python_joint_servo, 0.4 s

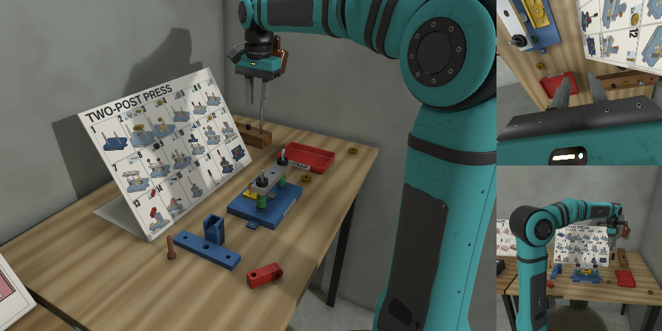R joints 53 2 96 0 83 55, 436 -489 202, 0 0 -100, 96 -30 0, 34. Camera 245 383 530, 20 -84 -51, -97 -24 1
arm.servo_j([0.918, 0.032, 1.667, 0.003, 1.440, 0.953])
arm.gripper.move(0.034)

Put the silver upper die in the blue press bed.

arm.servo_j([0.914, 0.230, 1.429, 0.001, 1.479, 0.982])
